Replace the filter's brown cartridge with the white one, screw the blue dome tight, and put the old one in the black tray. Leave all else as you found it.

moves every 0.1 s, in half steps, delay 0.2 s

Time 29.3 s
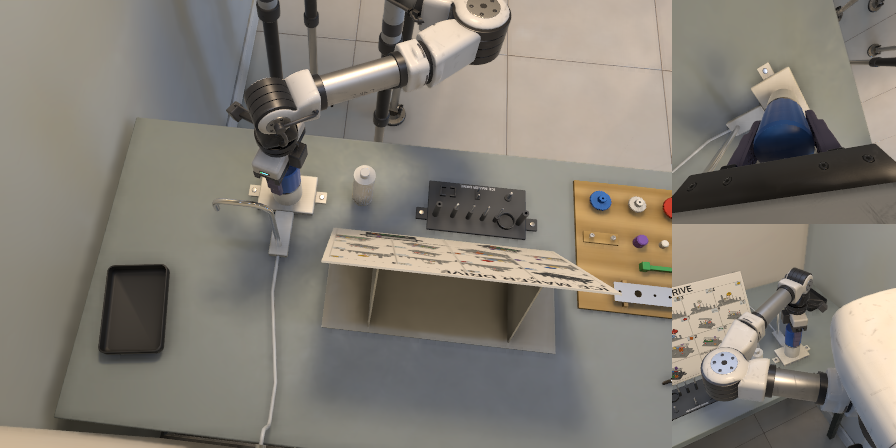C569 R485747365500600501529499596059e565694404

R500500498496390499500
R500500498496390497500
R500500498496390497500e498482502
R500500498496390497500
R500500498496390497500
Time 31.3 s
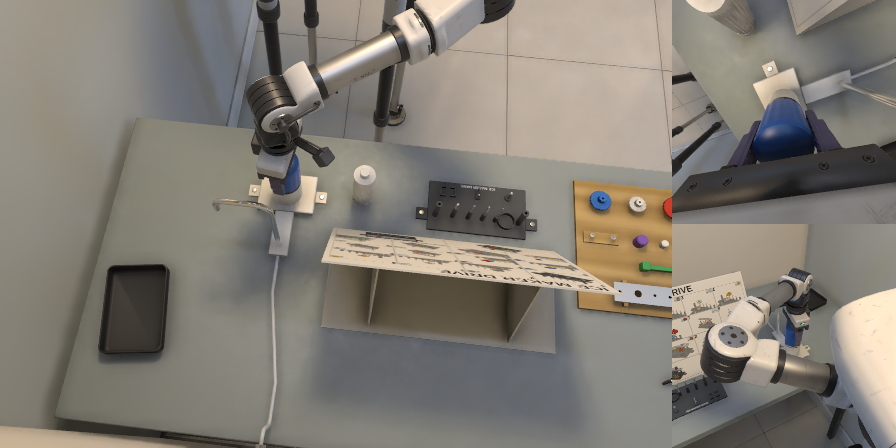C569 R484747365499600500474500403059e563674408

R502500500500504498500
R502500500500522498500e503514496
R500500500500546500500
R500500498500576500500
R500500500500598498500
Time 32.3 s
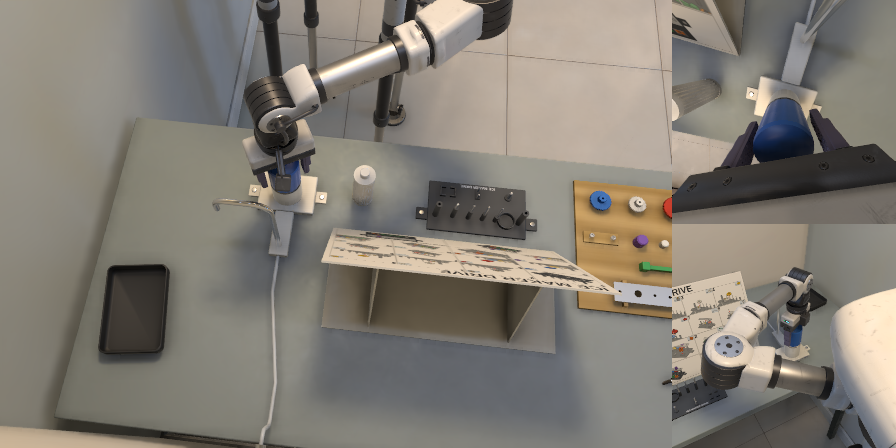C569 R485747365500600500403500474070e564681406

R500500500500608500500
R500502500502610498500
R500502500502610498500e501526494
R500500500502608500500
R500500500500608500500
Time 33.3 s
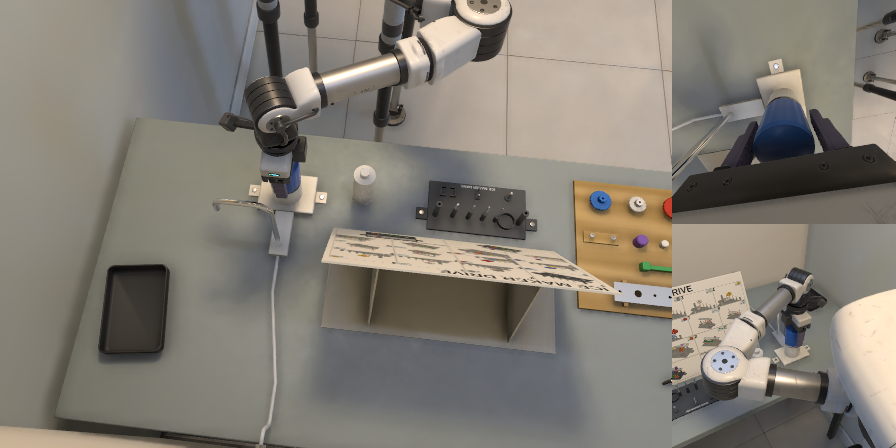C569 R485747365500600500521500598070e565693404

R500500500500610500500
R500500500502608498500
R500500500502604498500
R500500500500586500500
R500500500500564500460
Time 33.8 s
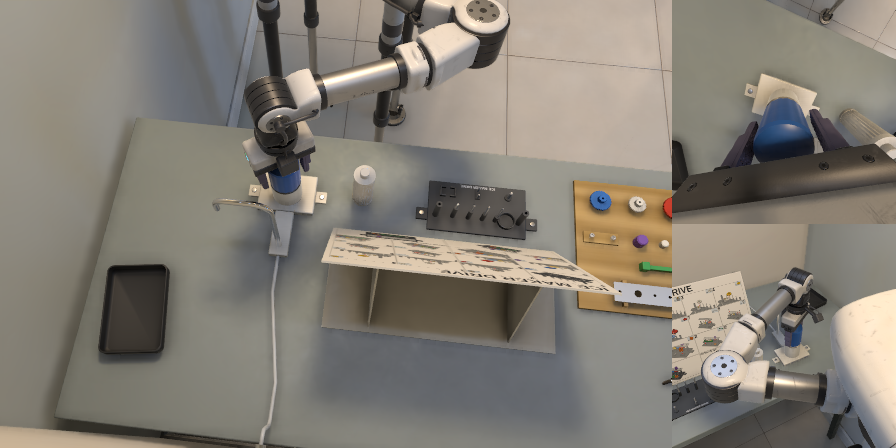C569 R485747365500600500591500543070e565696404

R500500500500538500460
R500500500500518500460
hold
R500500500500500500460
R500500500500500500490
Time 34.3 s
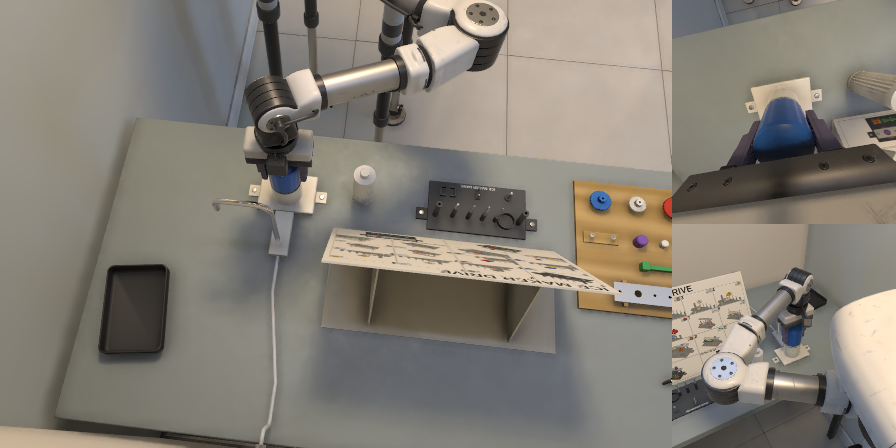C569 R485747365500600500600500491059e565698404

R500500500500500500490
R500500500500500500490
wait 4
R500500500500476500500e496502497
R500500500500450500500
R500500500500424500500
R500500500500402500500
R500500500498392500500
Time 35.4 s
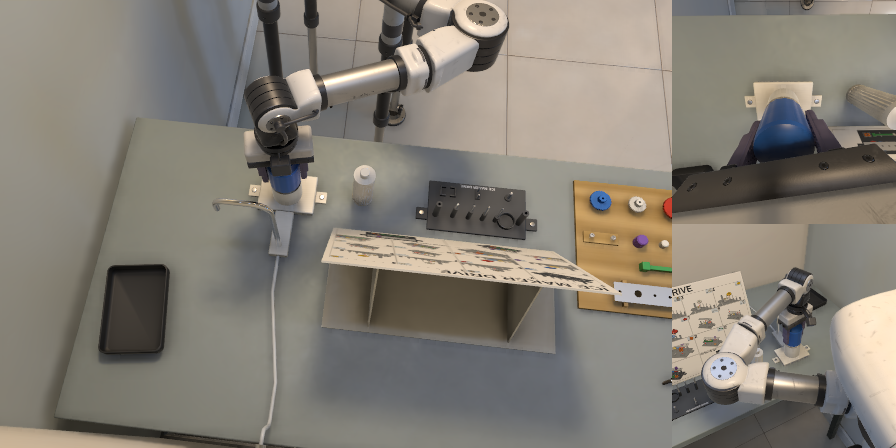C569 R485747365500600500599500516059e565698404

R500500500498390500500e502488502
R500500500498390500500
R500500500498390500500
R500500500498390500500
R500500500496390499500
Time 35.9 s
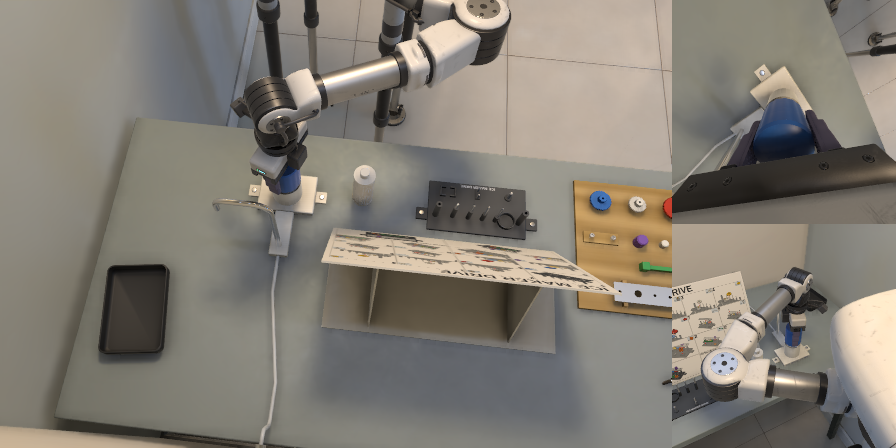C569 R485747365500600501539499592059e565694404

R500500500496390499500e501484504
R500500500496390499500
R500500500496390497500
R500500500496390497500
R500500500496390497500
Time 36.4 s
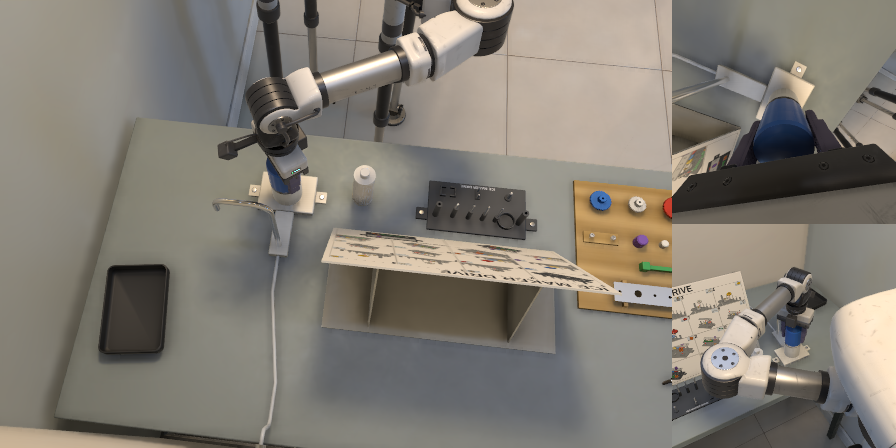C569 R485746365499600502441498581059e565690405

R500500498496390497500e499478504
R500500498496390497500
R500500498497390495500
R500498498497390495500
R500498498499390496500e492470501
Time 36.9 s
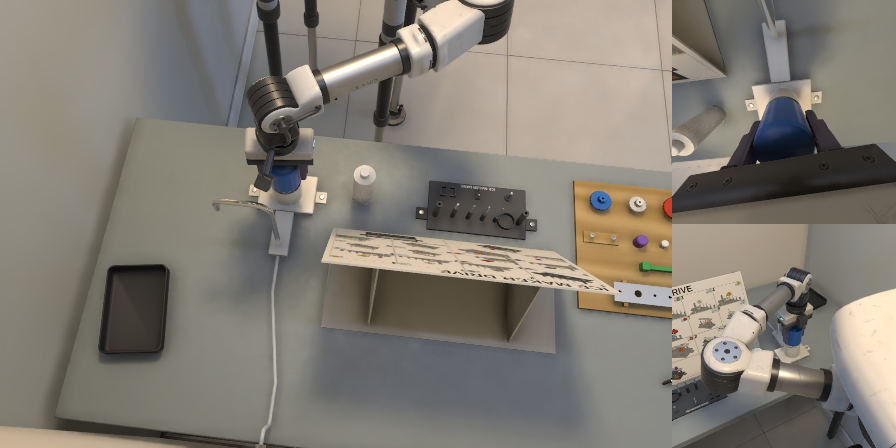C569 R484746365498600501400498491059e565684406

R500496498499390496500
R500496500499394496500
R500494500499412496500
R500494500499436496500
R502494500501466496500e492488497
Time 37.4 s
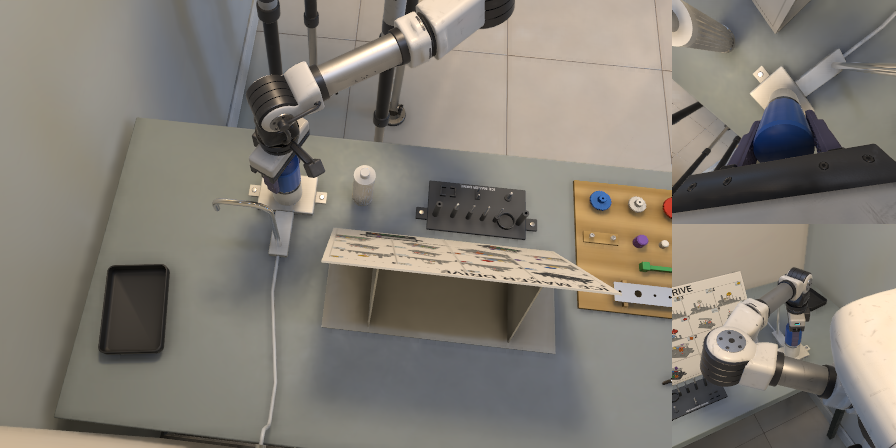C569 R484746365498600500454499411059e564677408

hold
hold
hold
R500484500
R498466500
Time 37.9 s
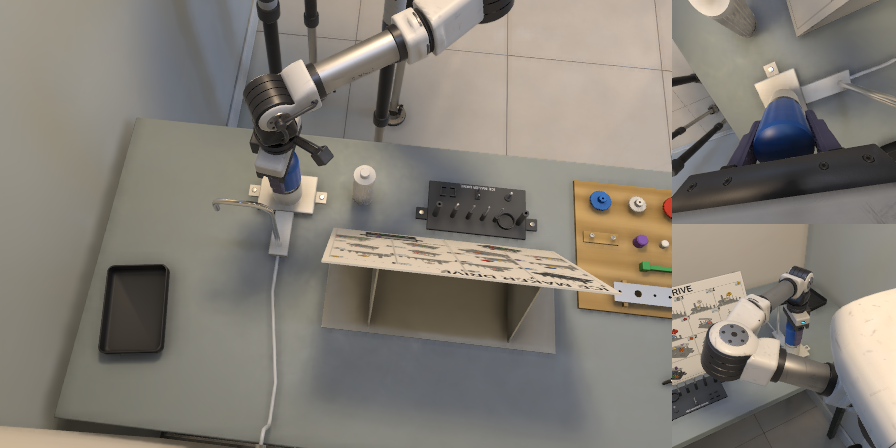C569 R485745365500600500474500404059e562674408

R498448500
R500440502e499494504
R500446502e506514499
R500462500e503512496
R500480498e500502498
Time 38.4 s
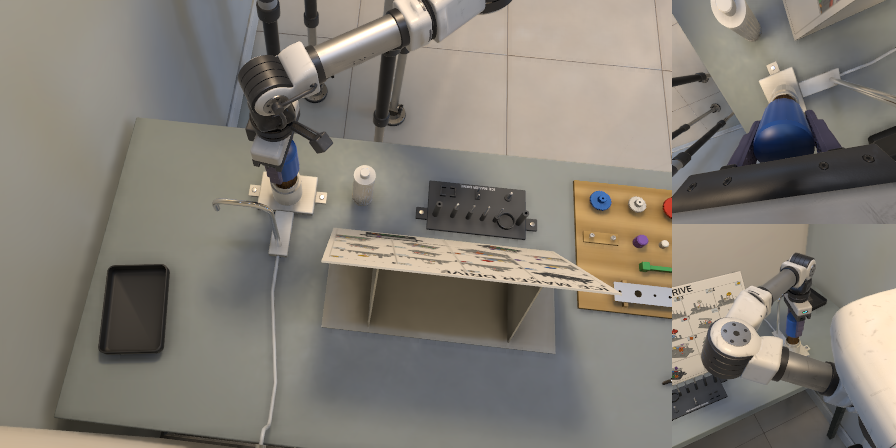C569 R484734365500600500474500404059e562671409

hold
hold
hold
R482500509500506500500
R461500518500514500500
R437500527500522500500
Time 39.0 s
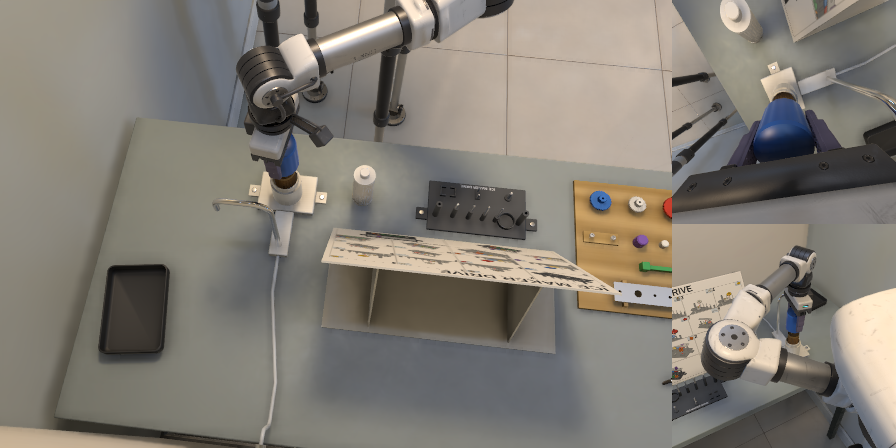C569 R485730365500600500474500404059e563673409

R420500532500530500500
R413504537500534500500
R413510539500532500500e442504446
R420528534500530502500
R431550530500526502500
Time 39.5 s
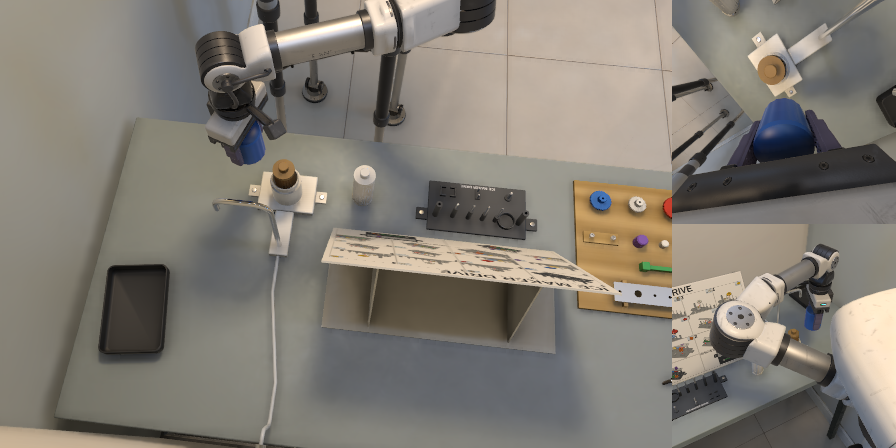C569 R467731372501600500453500412059e553671399

R452572521500518500500
R474588510500510500500
R489594504
R498590502
R500572500
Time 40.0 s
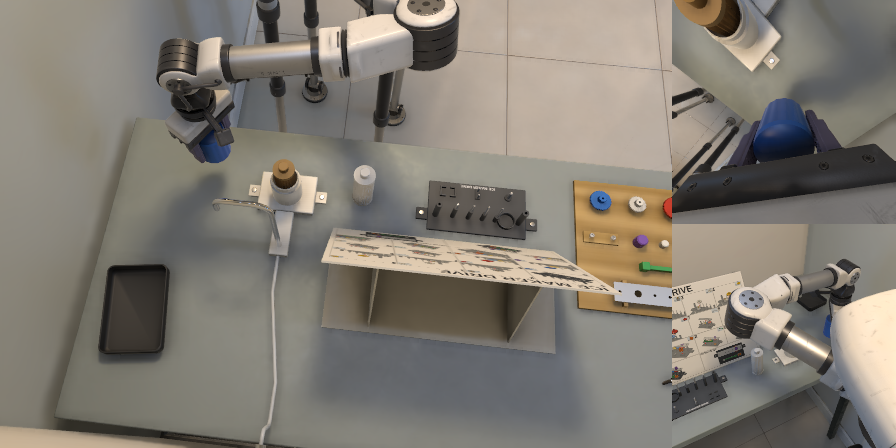C569 R451746379501600500436501423059e540677387

R500552498e499530492
R502536498e499526494
R502526500
R500514500
hold
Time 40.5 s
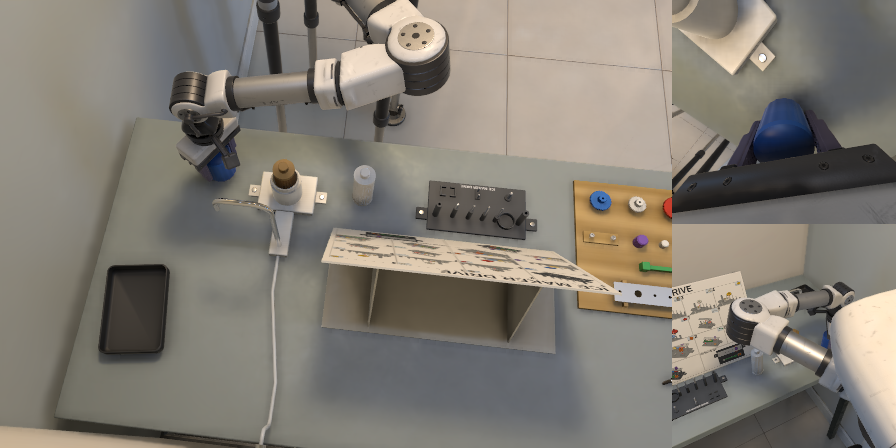C569 R451764379500600500436500423059e539686384

hold
R500508500500500498521
hold
hold
hold
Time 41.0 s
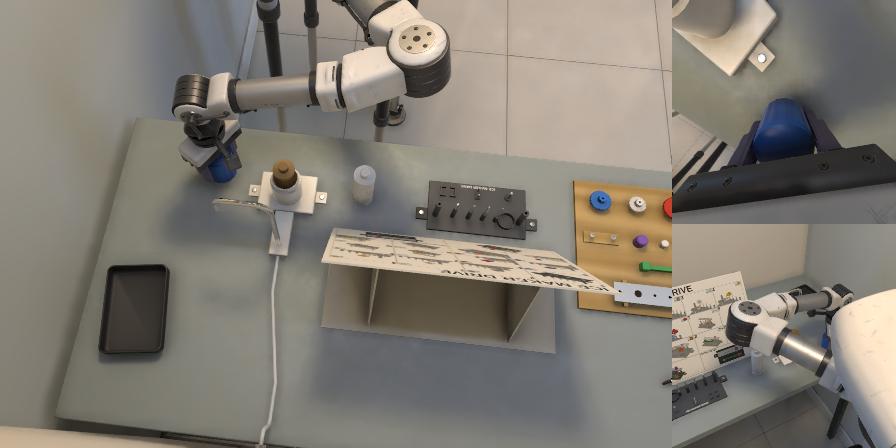C569 R451765379500600500436500423059e539687384

hold
hold
R500486500
R500468500
R500442500
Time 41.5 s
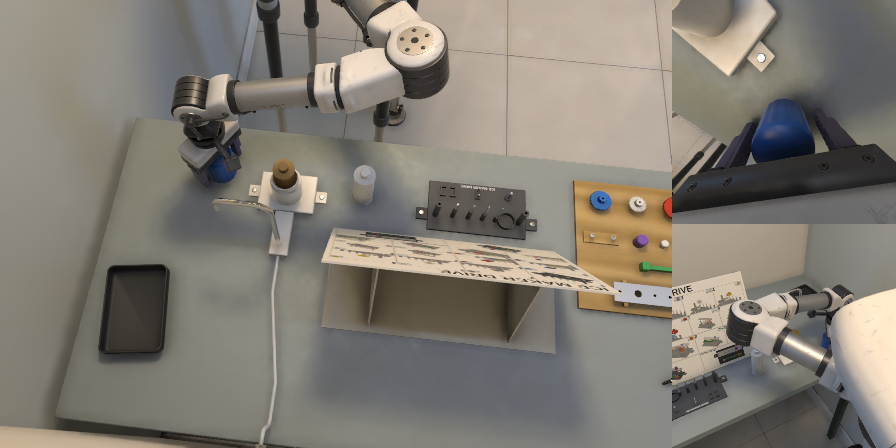C569 R451766379500600500436500423080e538687383

R498420502
R502406500
R509404497
R524410490500500500486
R546424481e541480535
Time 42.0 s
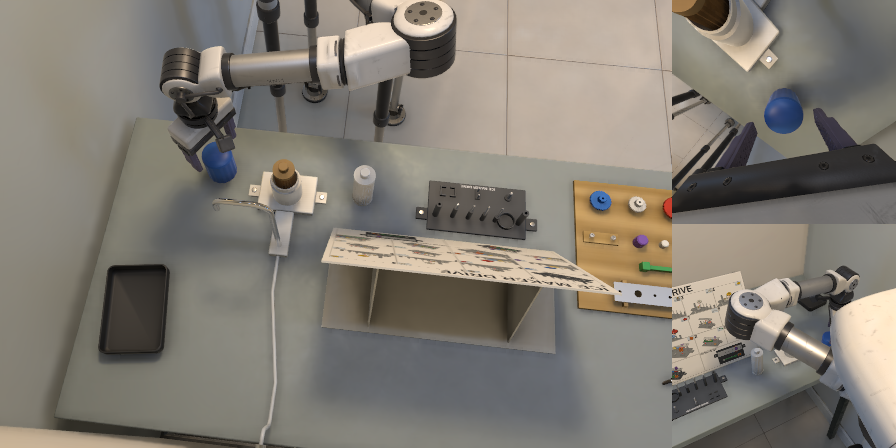C569 R452746379500600500436500423080e540678386

R567444472
R581468464502500500500
R589486461
R591496462
R581510464
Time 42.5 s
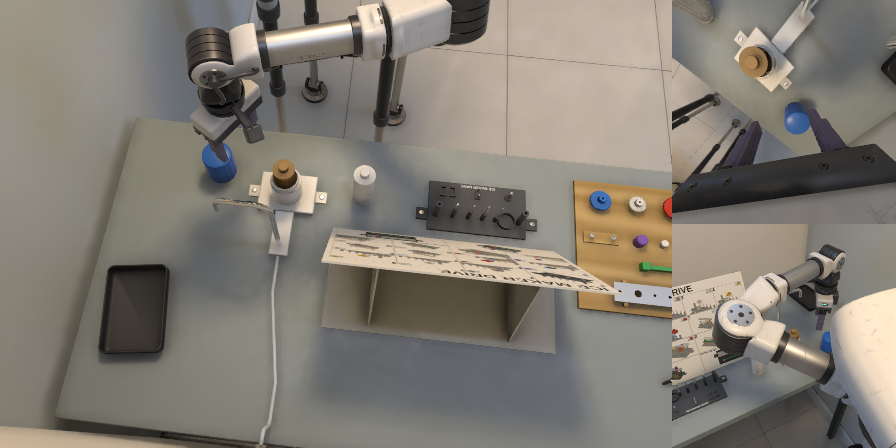C569 R468731372500600500436500424066e552673397

R563530471
R541548482
R517560493e512534502
R504560499e505534495
R500550500
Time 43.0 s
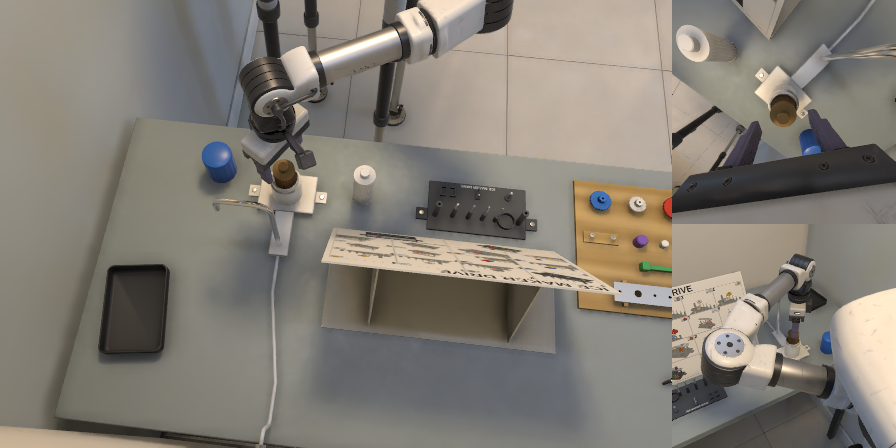C569 R484738365500600500436500423066e564679407

R500532500500500500460
R500516500500500500460
R500506500500500500460
hold
R500500500500500500460
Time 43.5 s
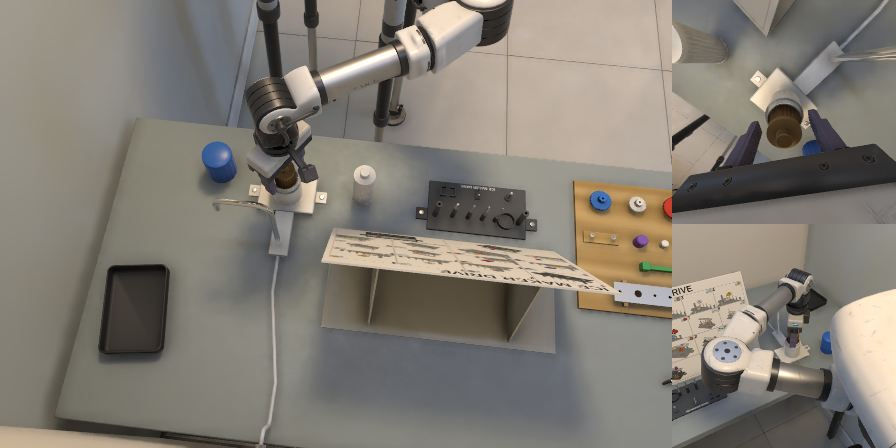C569 R485747365500600500435500424059e564685406

R500500500500500500461
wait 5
R500490500
R500482500
R500472500
R500462500
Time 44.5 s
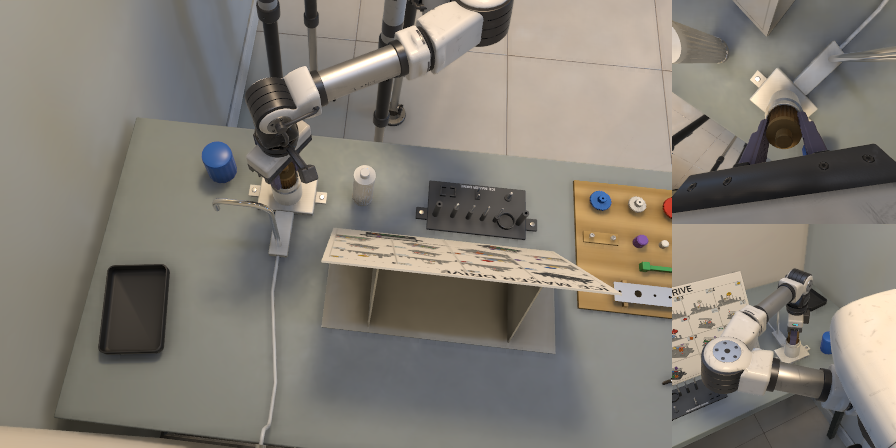C569 R485748365500600500435500424039e564685406

R500454500498500500500
R500456502
R500444502
hold
hold
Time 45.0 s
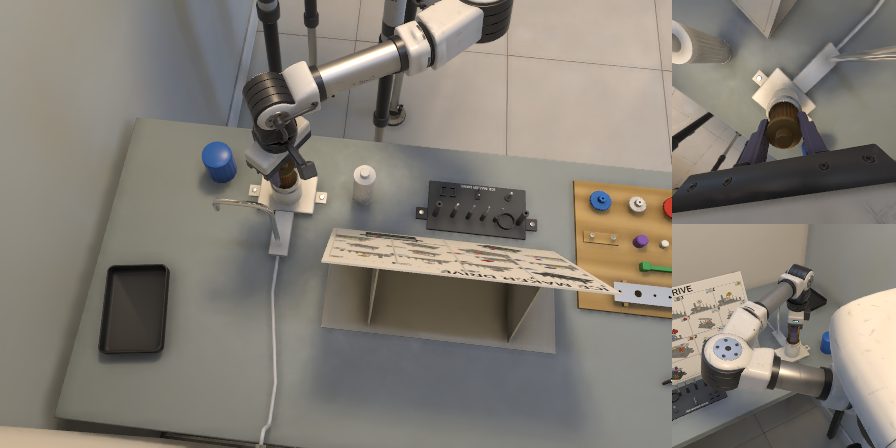C569 R485744365500600501435501424039e564683406

hold
R500452502
R498426502
R494398501
R486376502
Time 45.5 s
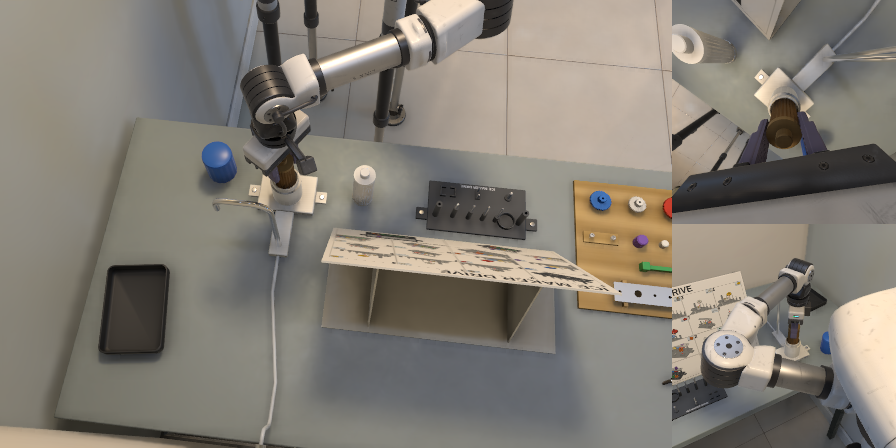C569 R485738365500600501436501424039e564680407

R455384501e469462479
R427432503e449478453
R406506495e434482443
R400522492
R399508484
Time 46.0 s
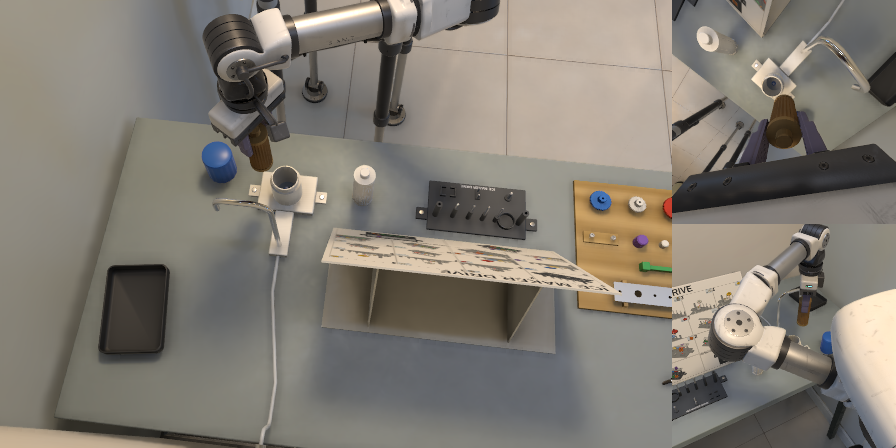C569 R473716365500600500436500424039e556670402

R401498470
R408502457
R416502444
R426498432498500502500
R433498423
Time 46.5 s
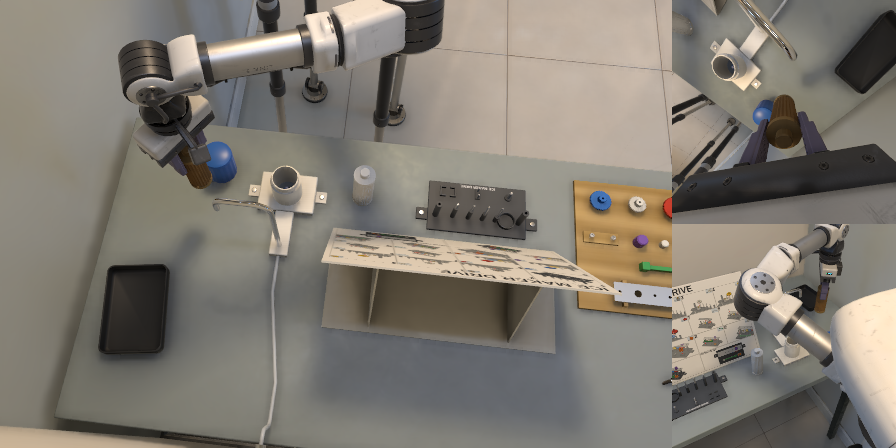C569 R447719357501600501435501424039e533666387

R445500414
R451500409
R456500406
R456502406
R458512406
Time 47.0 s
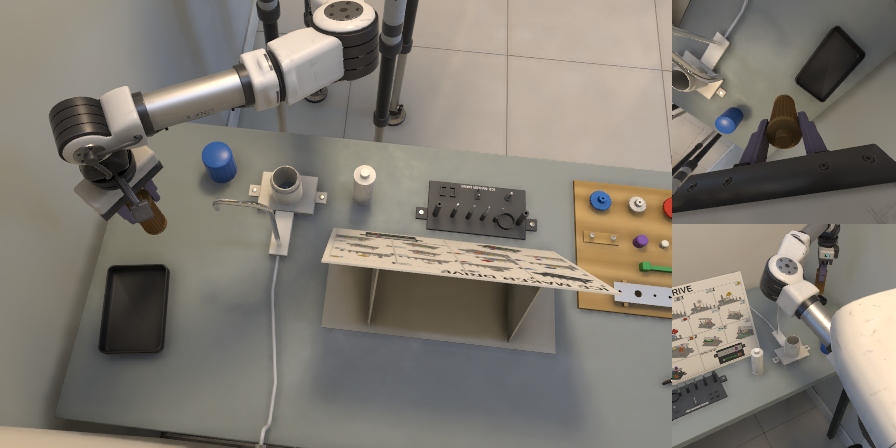C569 R431718334500600501436501424039e511669379

R461528411
R469554424498500502500
R477576442
R487592464
R495598481
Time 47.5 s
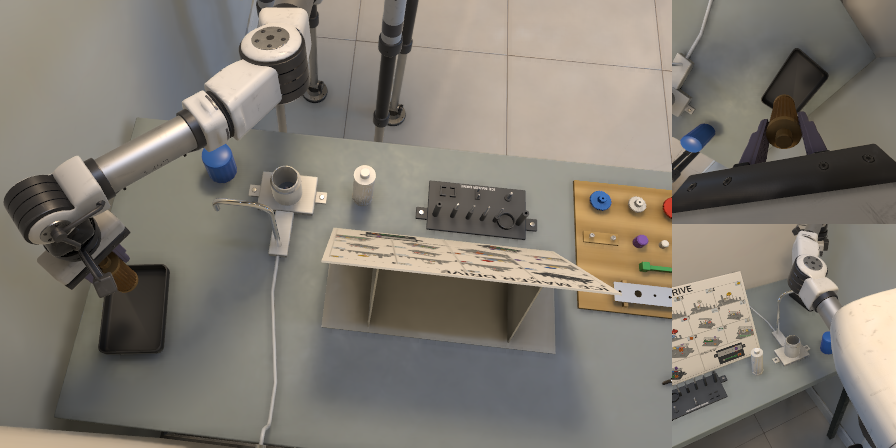C569 R421727312500600500436500424039e486677375

R499584492
R502562498
R502542500
R502530500
R500516500
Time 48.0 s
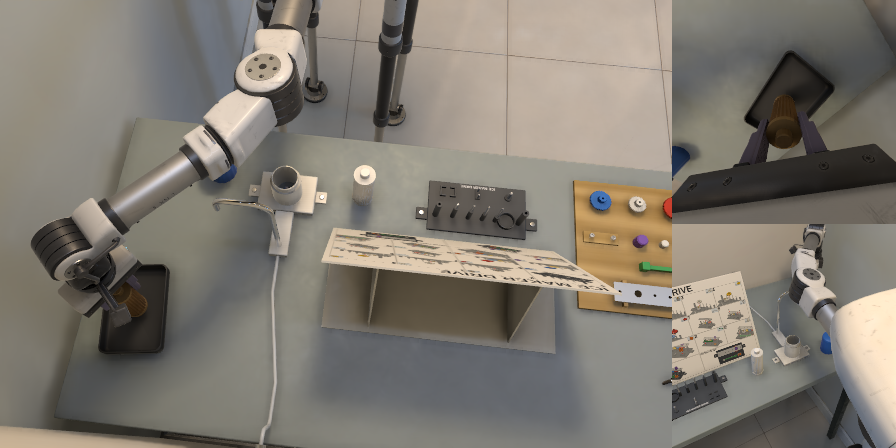C569 R419748309500600500435500424039e483688373

hold
hold
R502498500
hold
R500502500
R500504500
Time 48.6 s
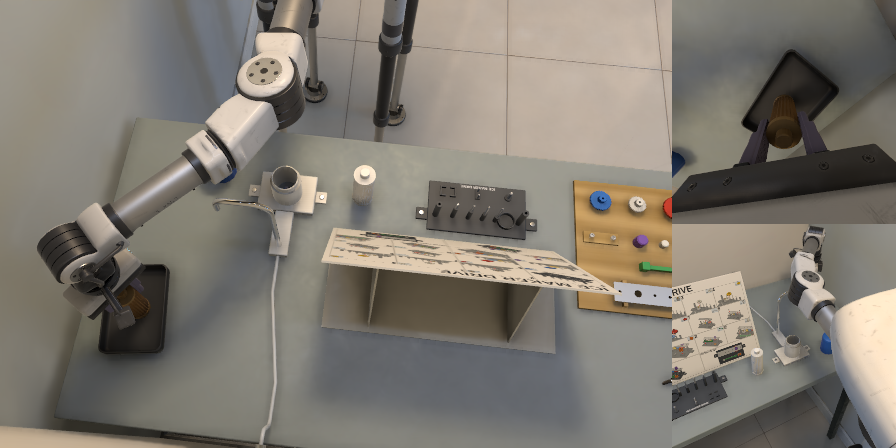C569 R419751309500600500435500424039e483690372

hold
hold
R500504500
R500506500
hold
hold
R500506500500500500531
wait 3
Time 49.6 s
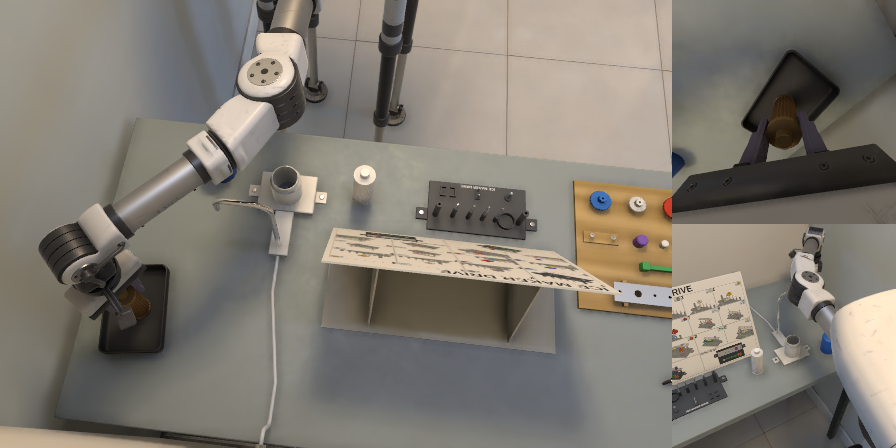C569 R419751309500600500436500424039e483691372

hold
R500500500
hold
hold
R500488500
R500462500
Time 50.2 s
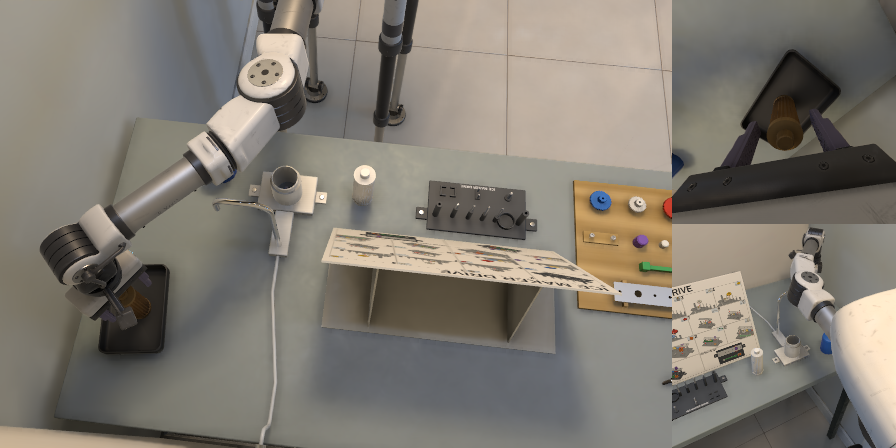C569 R419752309500600500436500424070e484691372

R500432502
R501410506
R512414526
R529438557
R544466582502500498500e601470504
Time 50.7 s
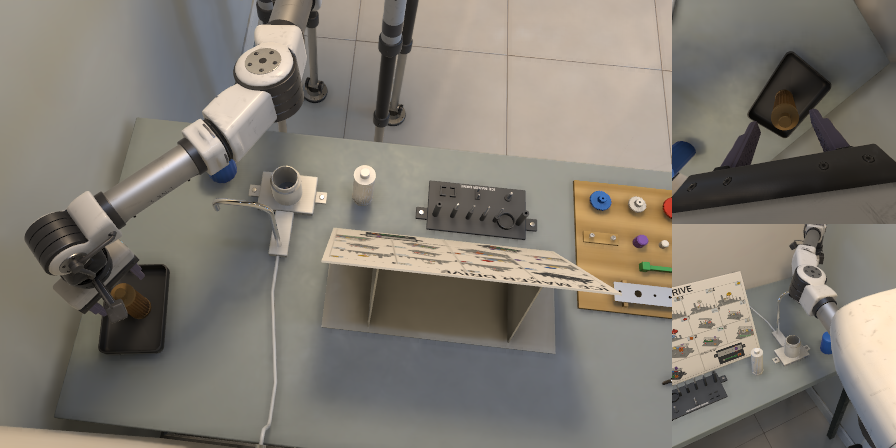C569 R419739309500600500435500424070e483685373

R548488595
R549500599
R549502601
R553500599
R558500596
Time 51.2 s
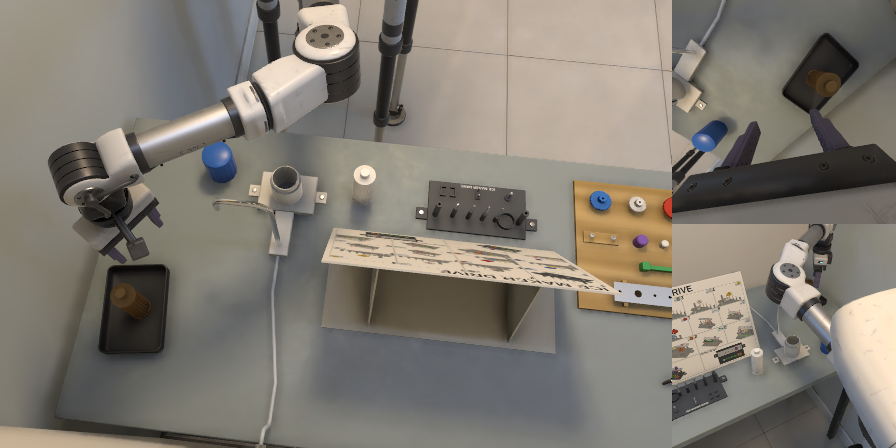C569 R430730330500600499435500424070e507676375

R565502589
R574502581
R584502570502500498500
R594502557e591502551
R601502542e592510557
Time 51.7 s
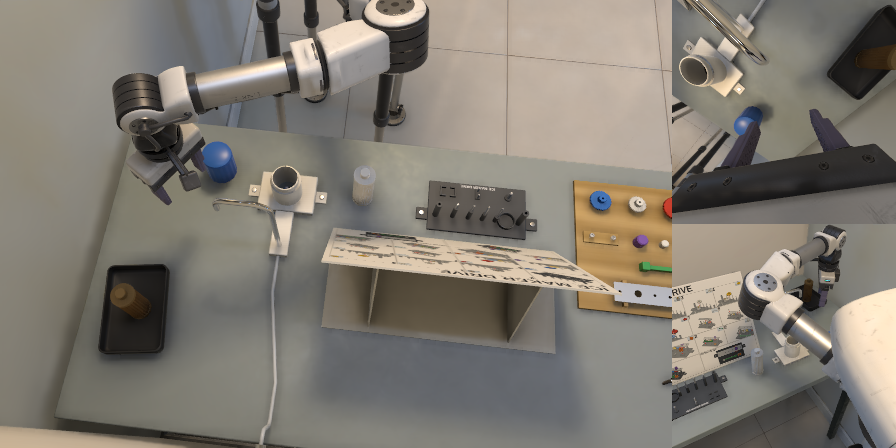C569 R446729355500600499435499424070e531671384

R605502527e591514563
R609500513
R611500503
R609500499
R610500495
